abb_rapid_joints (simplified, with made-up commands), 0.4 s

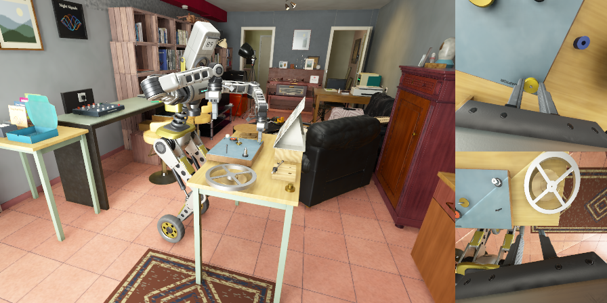R joints 127 70 -100 124 -66 102 37, 321 -271 298, 0 0 -100, 33 -94 0, 31. L joints 87 39 -104 101 -96 75 -104, 434 156 64, 0 0 -100, -21 98 0, 28. Torso joints 293. Base. Camera 837 -1321 581, -36 85 -37, 92 40 2
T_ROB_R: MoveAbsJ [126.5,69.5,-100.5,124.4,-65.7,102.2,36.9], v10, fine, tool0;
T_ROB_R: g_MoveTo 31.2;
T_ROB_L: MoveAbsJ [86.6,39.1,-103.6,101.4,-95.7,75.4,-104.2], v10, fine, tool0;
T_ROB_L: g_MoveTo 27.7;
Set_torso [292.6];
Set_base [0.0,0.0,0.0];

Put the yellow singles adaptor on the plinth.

T_ROB_R: MoveAbsJ [124.2,70.2,-101.7,123.6,-68.9,100.5,36.2], v50, fine, tool0;
T_ROB_R: g_MoveTo 64.5;
T_ROB_L: MoveAbsJ [86.8,39.1,-103.5,101.6,-95.6,75.6,-104.7], v10, fine, tool0;
T_ROB_L: g_MoveTo 42.7;
